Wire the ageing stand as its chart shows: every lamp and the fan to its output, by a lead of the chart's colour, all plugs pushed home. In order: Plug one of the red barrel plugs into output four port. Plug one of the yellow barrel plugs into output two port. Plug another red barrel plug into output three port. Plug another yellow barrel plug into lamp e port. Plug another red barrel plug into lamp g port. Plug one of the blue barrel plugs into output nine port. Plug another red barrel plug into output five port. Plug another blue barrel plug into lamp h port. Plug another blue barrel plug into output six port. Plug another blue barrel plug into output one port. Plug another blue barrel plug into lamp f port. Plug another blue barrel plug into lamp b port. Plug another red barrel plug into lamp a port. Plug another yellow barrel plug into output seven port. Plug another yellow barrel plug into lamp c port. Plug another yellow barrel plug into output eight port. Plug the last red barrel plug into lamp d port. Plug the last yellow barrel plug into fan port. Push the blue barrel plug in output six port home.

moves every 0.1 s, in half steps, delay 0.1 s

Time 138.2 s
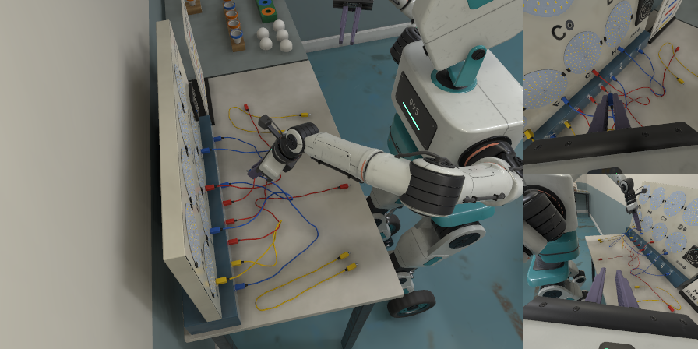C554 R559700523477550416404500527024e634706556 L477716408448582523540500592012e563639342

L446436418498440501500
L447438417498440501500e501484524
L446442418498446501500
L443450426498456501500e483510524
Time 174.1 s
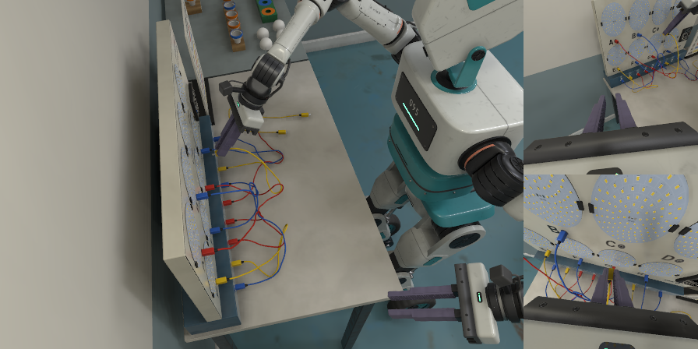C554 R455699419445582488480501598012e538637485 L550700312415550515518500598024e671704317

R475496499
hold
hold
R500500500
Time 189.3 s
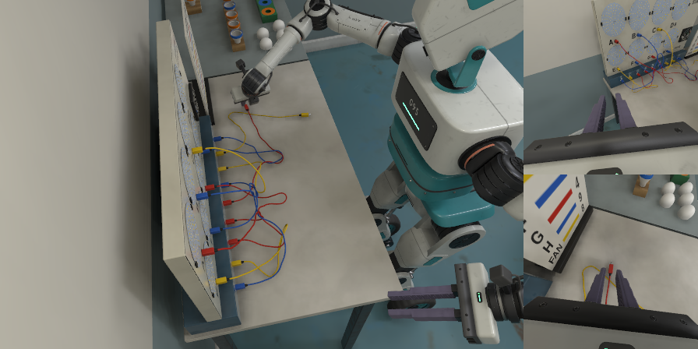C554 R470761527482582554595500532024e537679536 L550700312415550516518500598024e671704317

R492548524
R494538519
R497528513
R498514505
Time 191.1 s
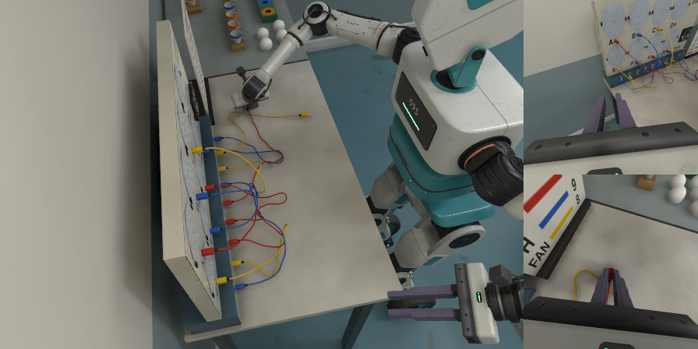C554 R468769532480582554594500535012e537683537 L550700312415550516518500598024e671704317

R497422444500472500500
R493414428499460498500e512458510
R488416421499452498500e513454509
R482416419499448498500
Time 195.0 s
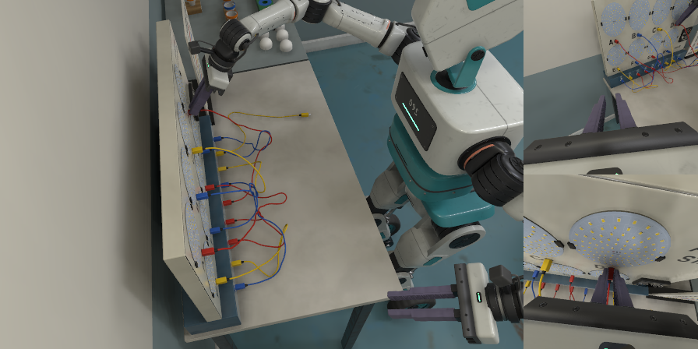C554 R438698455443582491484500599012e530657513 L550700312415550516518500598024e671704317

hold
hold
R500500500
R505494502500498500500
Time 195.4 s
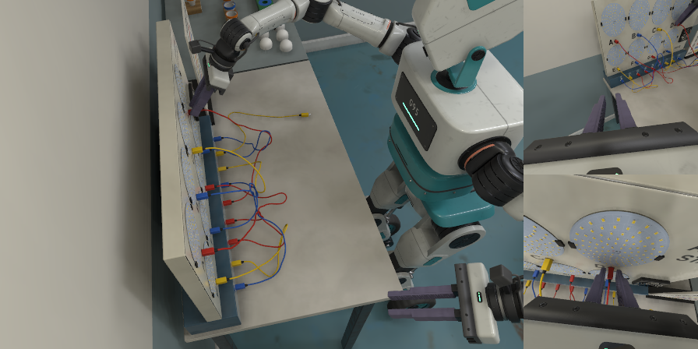C554 R439698455443582491484500599024e530657513 L550700312415550516518500598024e671704317

R520482504500496500500
R542468508500484500500
R566464516500466500500
R577474524499448498500
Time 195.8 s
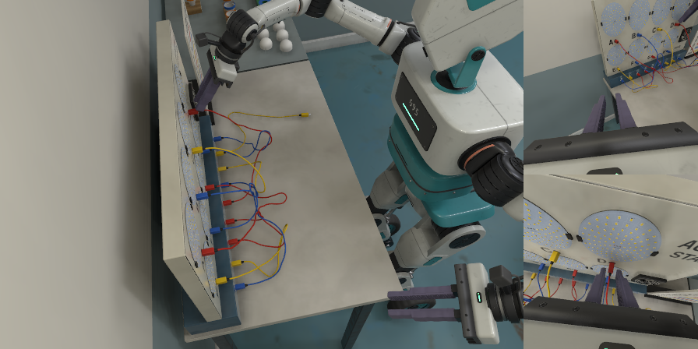C554 R445693457444581486475499597024e532656518 L550700312415550516518500598024e671704317

R578494531499432498500
R572516533501426497500
R570530537501424497500e536542565
R567542540499424498500e537542556
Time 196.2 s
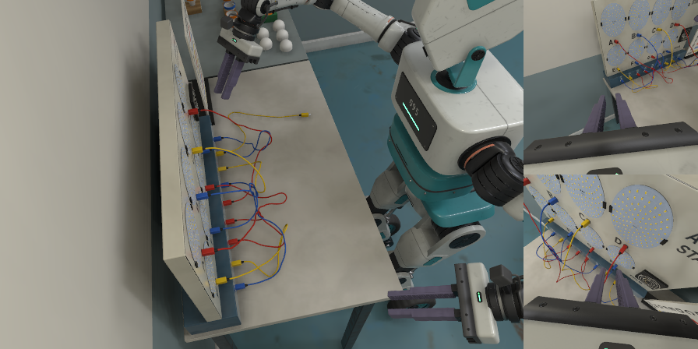C554 R462693464458582461431499573024e541662537 L550700312415550516518500598024e671704317

R567550545499426498500
R567558549499428498500
R563566551499428498500
R562570554499430498500
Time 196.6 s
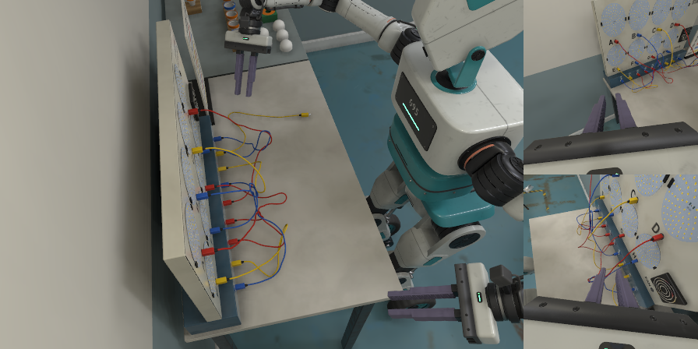C554 R478706476488582443402499519024e549673548 L550700312415550516518500598024e671704317

R562574554502432499500
R562576557502432499500
R557576557500430500500
R555576557500430500500
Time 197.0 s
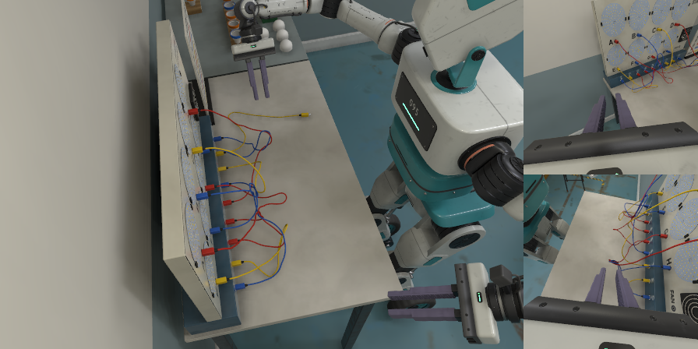C554 R491722488518582445405499467024e549680549 L550700312415550516518500598024e671704317

R553578557502430499500
R550576556502430499500e476516483
R547574555502428499500e477510480
R545572556502426499500
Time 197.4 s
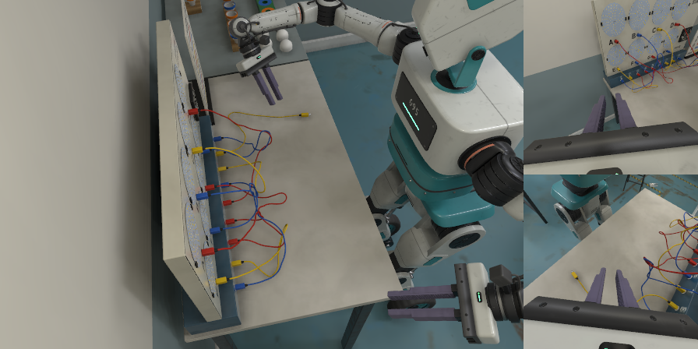C554 R502739501544581462435499424024e545684546 L550700312415550516518500598024e671704317

R544572556501426502500
R544572556501432502500
R546574557500438500500
R542566548500452500500
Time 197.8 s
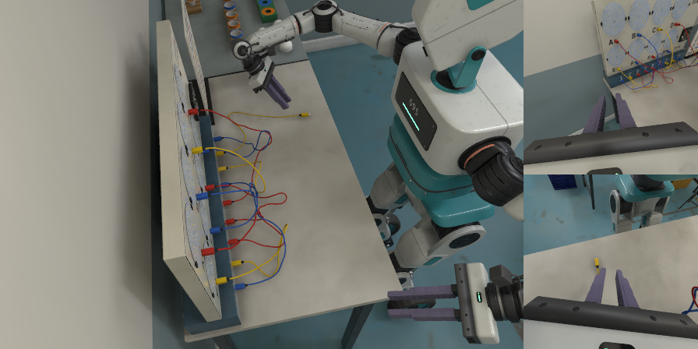C554 R512755514557582489482499402024e544689545 L550700312415550516518500598024e671704317

R529550532501474502500
R516528519503490501500
R506510508
R500502500500500500500
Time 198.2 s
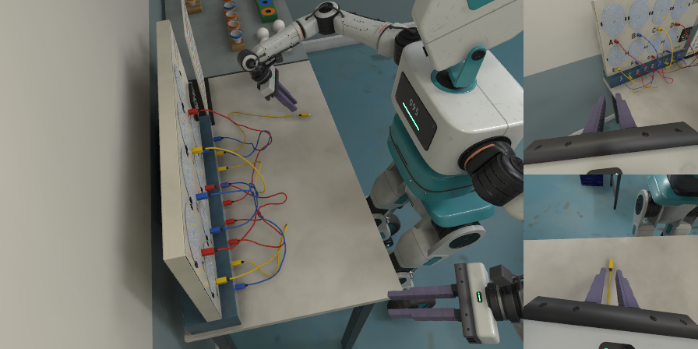C554 R516763518558582497495500400024e546691546 L550700312415550516518500598024e671704317

hold
hold
R516516496500494500500
R533530495500490500500
R538536497500492500500
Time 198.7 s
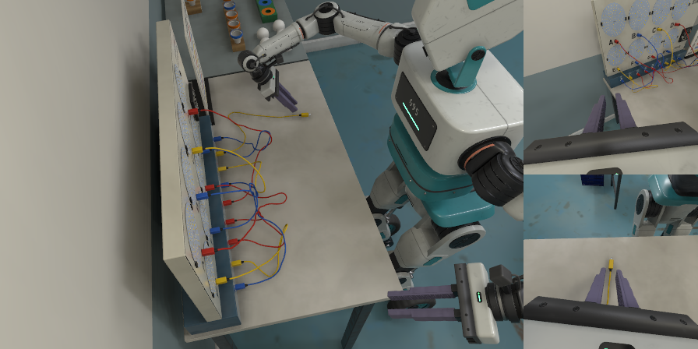C554 R517764518558582498496500400024e546691547 L550700312415550516518500598024e671704317

R532534497500494500500
R526528498
R518520500
R509510500
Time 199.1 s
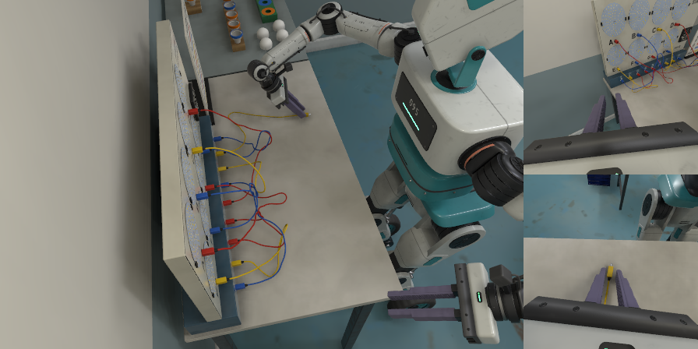C554 R525771517558582501502500400024e550693549 L550700312415550516518500598024e671704317

hold
R500500500
hold
R500500500500500500476
hold
R500500500
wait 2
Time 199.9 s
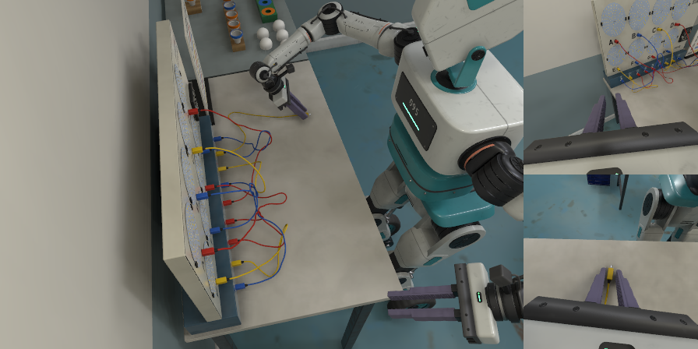C554 R526773517558582501501500400014e550693550 L550700312415550516518500598024e671704317

hold
hold
hold
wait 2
R495482498500506500500
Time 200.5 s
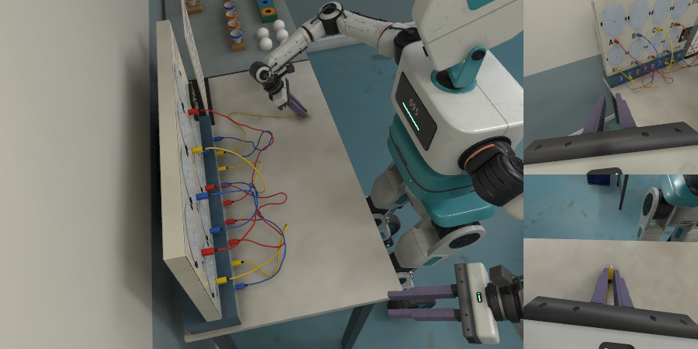C554 R526773517558582501501500400012e550693550 L550700312415550516518500598024e671704317

R485464496500516500500
R464452491500538500500
R447448484500558500500
R438450479500570500500e498484501
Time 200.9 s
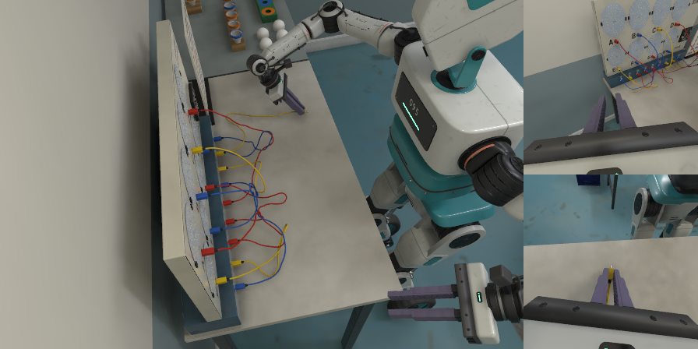C554 R522766516557582492486500401012e550692550 L550700312415550516518500598024e671704317

R436456478500576500500e504486504
R433458477500578500500e509486509
R433460477498578501500
R428460476498578501500
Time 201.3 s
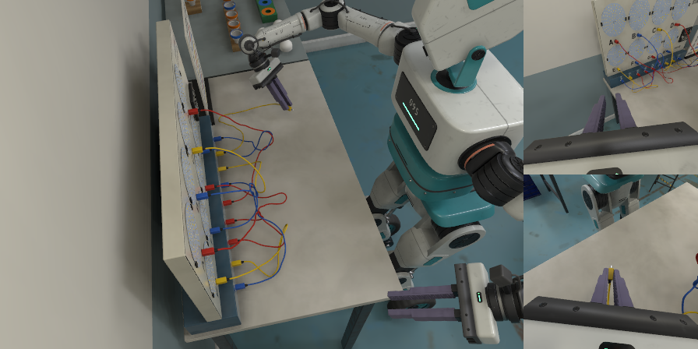C554 R506755511541582460430500429012e552688552 L550700312415550516518500598024e671705316

R425460475500578500500
R424462473500578500500
R422462474498578501500
R420464475498578501500
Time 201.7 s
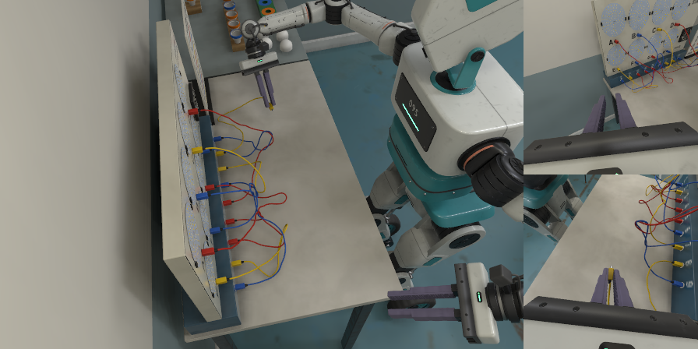C554 R489746505512582443402500480012e557686555 L550700312415550516518500598024e670705316

R420466475500578500500
R422470474500578500500
R423476476501578502500
R424484477501578502500e496482496
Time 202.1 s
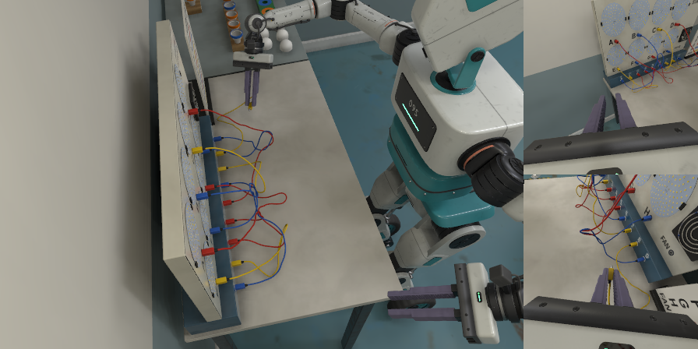C554 R474739500482582445405501532012e559685557 L550700312415550516518500598024e670705316

R427488478500578500500
R429496479502578499500
R428508482502578499500
R422518483503574501500
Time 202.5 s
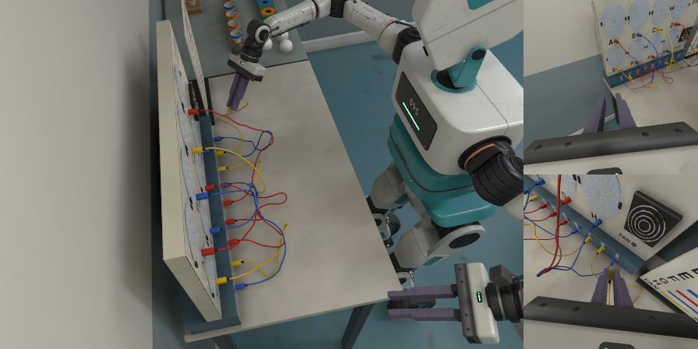C554 R456737494452582468445500584012e552681552 L550700312415550516518500598024e671704317

R420528486503566501500
R433528491501542502500
R454524494501520502500
R478516500
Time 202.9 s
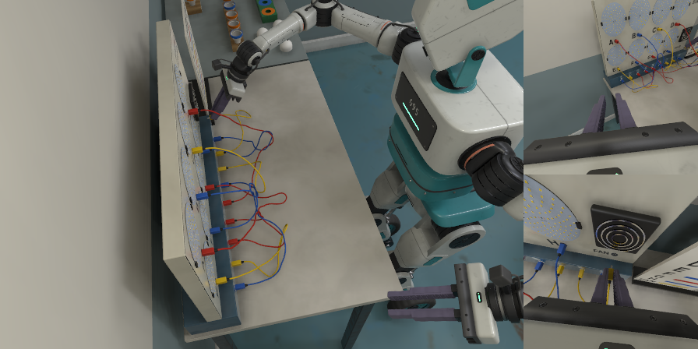C554 R441742491444582489482500598012e540682540 L550700312415550515518500598024e671704317

R494506501502502499500
hold
hold
hold
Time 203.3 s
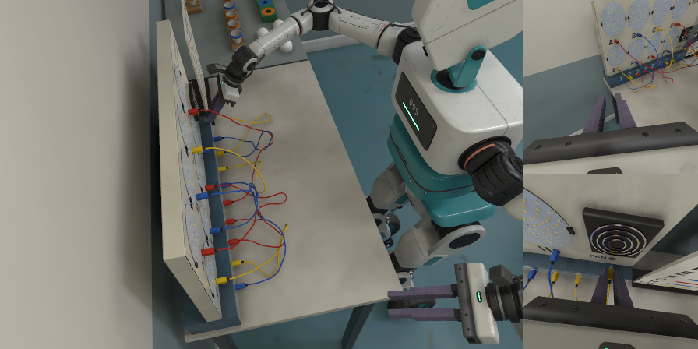C554 R439743491444582491484500599012e539682539 L550700312415550516518500598024e671704317

R488500499
R478500495
R475500495
R474500497
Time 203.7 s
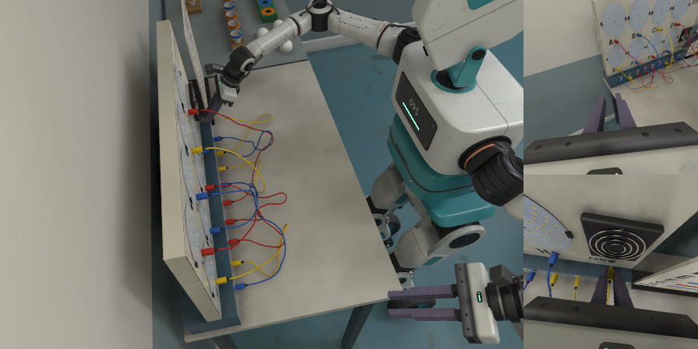C554 R436743490444582491484500599012e537682536 L550700312415550516518500598024e671704317

R476498496
R476500496
R479502497
R486502498
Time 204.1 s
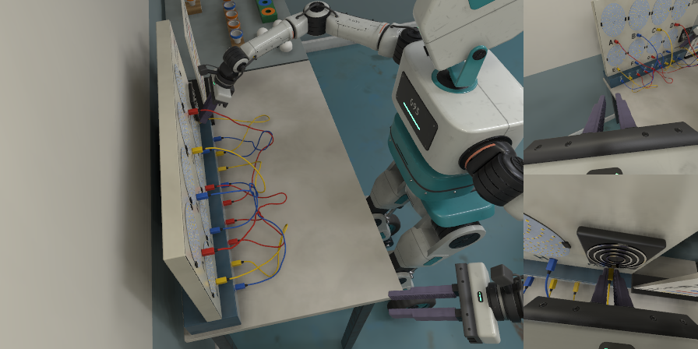C554 R433743490445583491484500599012e535682533 L550700312414549516518500598024e671704317

R496502500
R501500502
R503500501499500503500
hold
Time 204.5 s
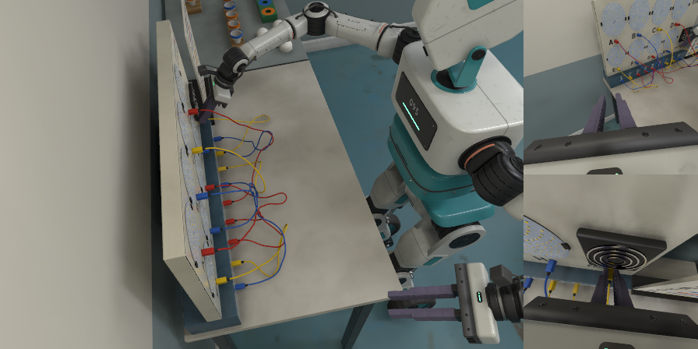C554 R432743490444582491484500599012e535682534 L550700312415550516518500598024e671704317

hold
R500500500500500500514
R500500500500500500512
hold
hold
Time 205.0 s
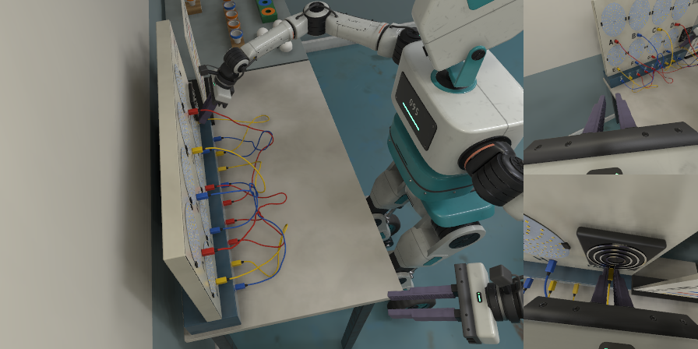C554 R432743490443582491484500599013e535682534 L550700312415550516518500598024e671704317

hold
hold
R503498501
R515486504
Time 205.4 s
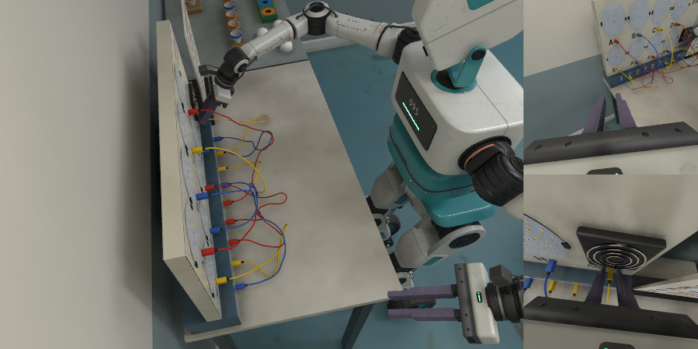C554 R433743490443582491484500599024e535682534 L550700312415550516518500598024e671704317

R534470505e520482526
R567454509e542470548
R596442513e561472564
R614440519
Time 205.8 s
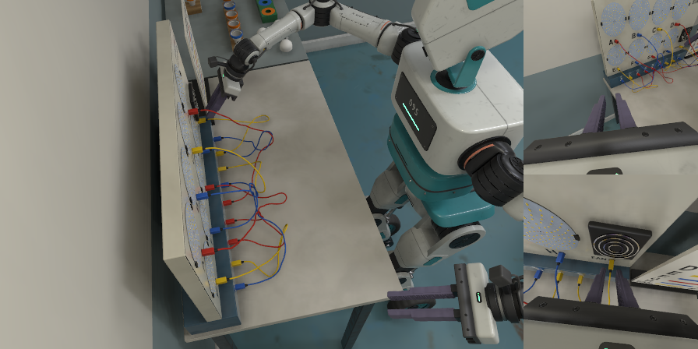C554 R446733492443581491484500599024e544677545 L550700312415550516518500598024e671704317

R622444520
R624448521
R625448523
R622448525
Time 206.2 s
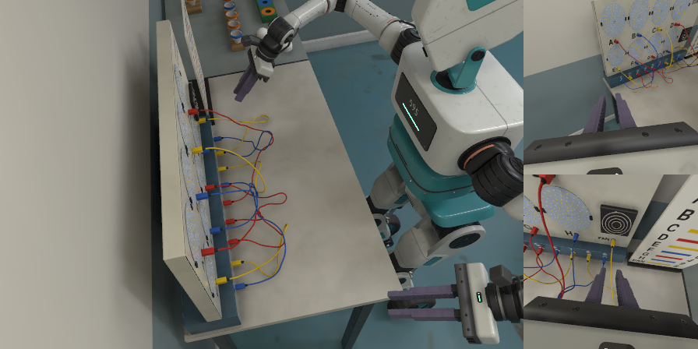C554 R470722496442581491484500599024e558677555 L550700312415550516518500598024e671704317

R614452522
R586462515
R554476509
R525490505
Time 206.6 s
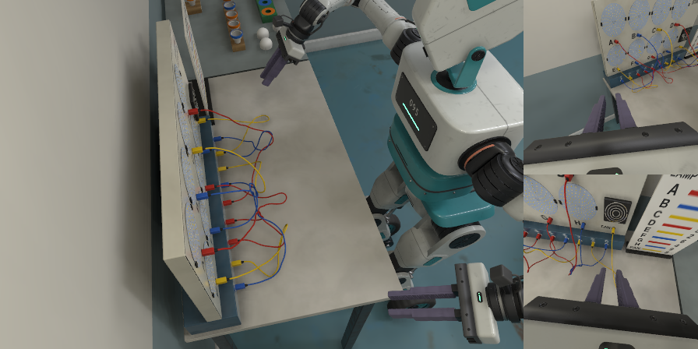C554 R491713501442581491484500599024e574679563 L550700312415549516518500598024e671704317

hold
hold
hold
R500498482499500498500
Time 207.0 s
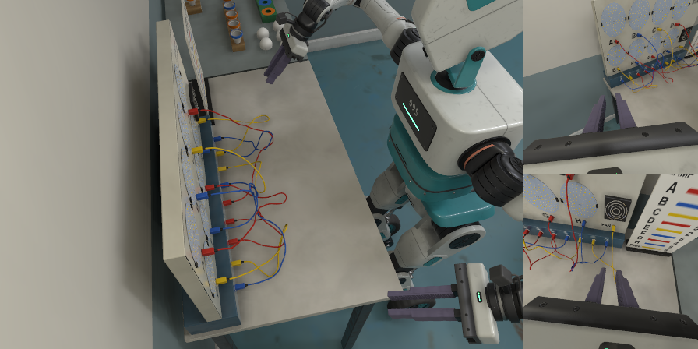C554 R493712501443582491484500599024e576680564 L550700312415550516518500598024e671704317

R501496462497500499500
R501496430495500498500
R501496403493500499500e432464467
R497498386492500497500e416458452
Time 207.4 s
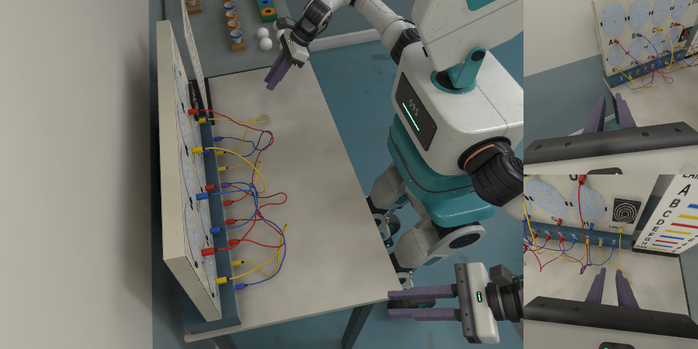C554 R494712487444582488484504599024e565675559 L550700312415550515518500598024e671704317

R490500380490500498500e413460441
R476510380490498498500
R463516385491498500500
R454530393491500500500
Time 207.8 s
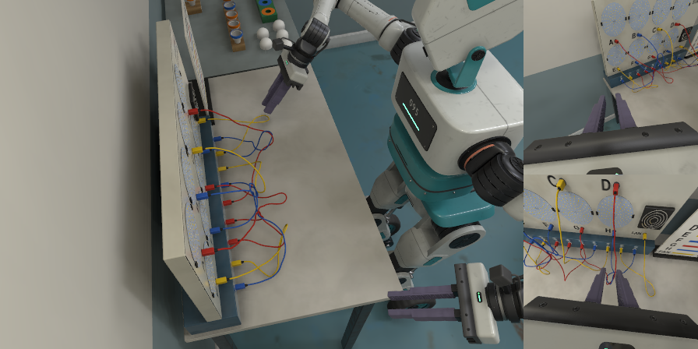C554 R490713464446582483484509598024e550669549 L550700312415550515518500598024e671704317

R447544406491500500500
R441566426
R438584446e459528449
R435594463
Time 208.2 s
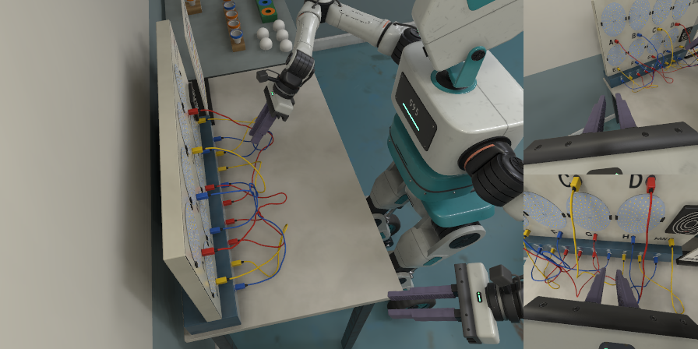C554 R477727443446582480484513598024e533672529 L550700312415550515518500598024e671704317

R433596473
R436596478
R442588482
R456564488
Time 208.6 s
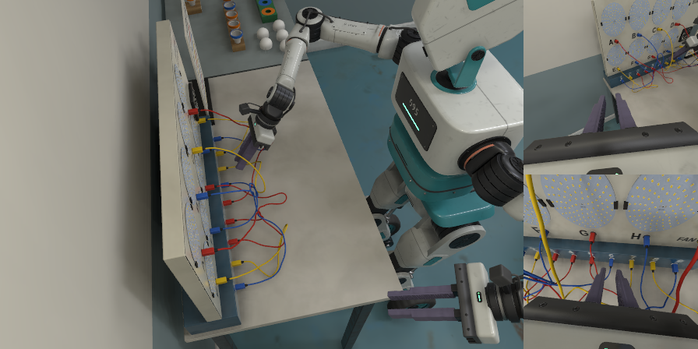C554 R463747437446582480484514598024e527682520 L550700312415550515518500598024e671704317

R470540495
R485518501
hold
hold
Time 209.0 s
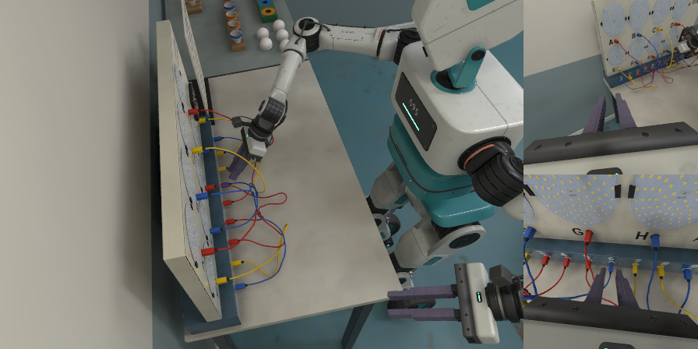C554 R460753436446582480484514598024e527685517 L550700312415550516518500598024e671704317

hold
hold
hold
R489516496
R477532494e495508485
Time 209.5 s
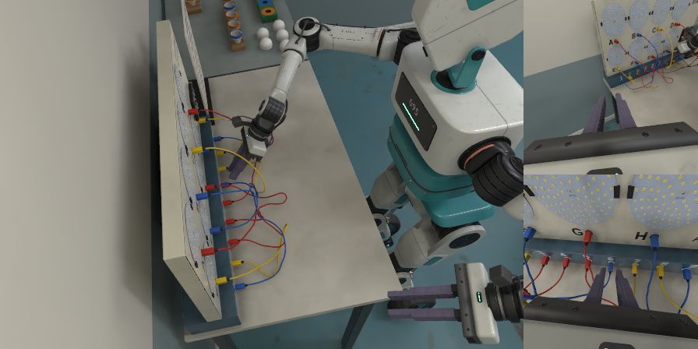C554 R459754436446581480484514598024e526686517 L550700312415550516518500598024e671704317

R473540491
R474534493
R481528494
R487520495
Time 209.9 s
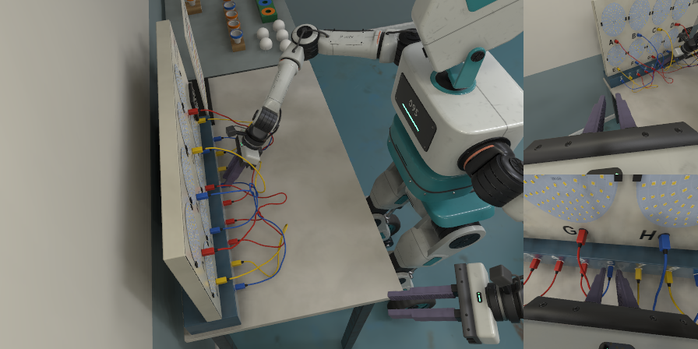C554 R453762434446582480484514598024e525689512 L550700312415550515518500598024e671705316

R493510499
R497504499
R500500500498500501500
R500500500
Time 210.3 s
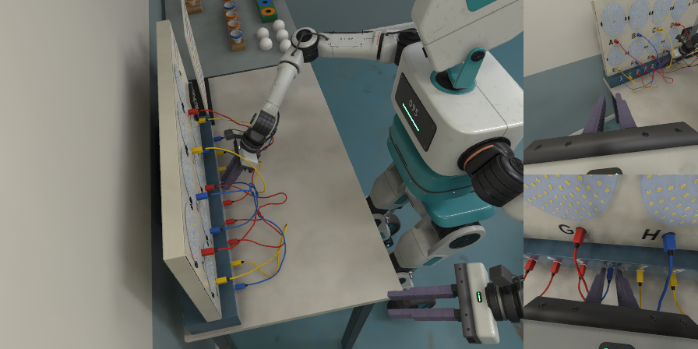C554 R452763434446581479484514598024e525690511 L550700312415550516518500598024e671705316

hold
R500500500500500500476
hold
hold
hold
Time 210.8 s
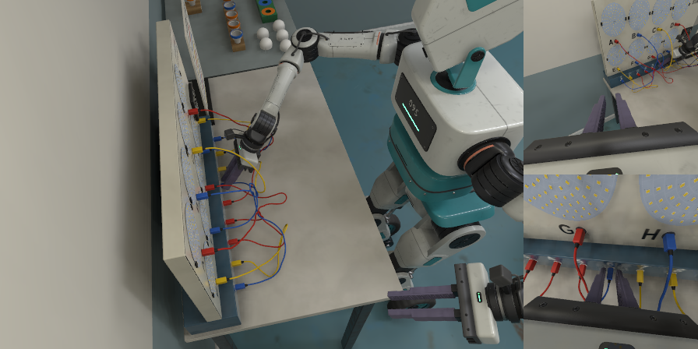C554 R453763434446581479484514598014e525690512 L550700312415550516518500598024e671705316

hold
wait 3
R491500500
R486498498501500502500
hold
